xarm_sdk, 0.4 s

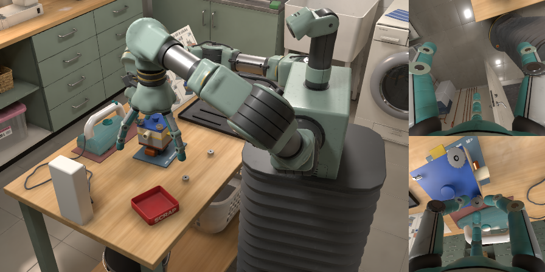R 633 -160 172, 0 0 -100, 87 49 0, 31, tips 0 -23 146, 20 12 146, -21 12 147. L 347 357 476, 0 0 -100, 0 -100 0, 142, tips 0 82 147, 71 -41 147, -71 -41 147. Base. Camera 12 1121 1060, 23 -79 -57, -96 -28 0
right.set_servo_cartesian([633.2, -159.6, 171.5, 179.9, 0.0, 119.5])
right.set_gripper_position(183)
right.move_thumb(0.0, -23.3, 146.5)
right.move_index(19.9, 11.6, 146.2)
right.move_middle(-20.5, 11.5, 146.6)
left.set_servo_cartesian([347.0, 356.5, 476.2, 179.9, 0.1, 0.0])
left.set_gripper_position(850)
left.move_thumb(0.0, 82.0, 146.6)
left.move_index(71.1, -41.0, 146.5)
left.move_middle(-71.1, -41.0, 146.5)
base.move(0.0, 0.0, 0.0)

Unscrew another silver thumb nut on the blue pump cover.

right.set_servo_cartesian([633.2, -159.2, 159.1, 180.0, -0.1, 119.6])
right.set_gripper_position(47)
right.move_thumb(0.0, -15.4, 146.5)
right.move_index(14.2, 8.6, 146.3)
right.move_middle(-13.2, 8.3, 146.7)
left.set_servo_cartesian([347.0, 356.4, 476.2, 179.9, 0.0, 0.0])
base.move(-0.1, -0.1, 0.0)
